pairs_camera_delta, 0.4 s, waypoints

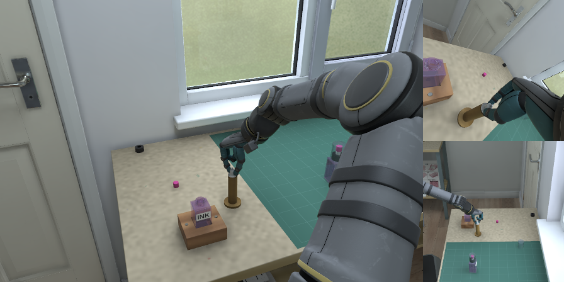R 51 70 758, 3 88 47, -74 -30 61, 1, tips 13 29 104, 13 48 105, 5 37 60. Base. Camera 518, -3 -88 -47

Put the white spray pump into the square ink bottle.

position x=-1 y=-19 z=-9 grip=-1 thumb thumb_x=+1 thumb_y=+13 thumb_z=-4 index index_x=+2 index_y=-13 index_z=-5 middle middle_x=+0 middle_y=+0 middle_z=-4
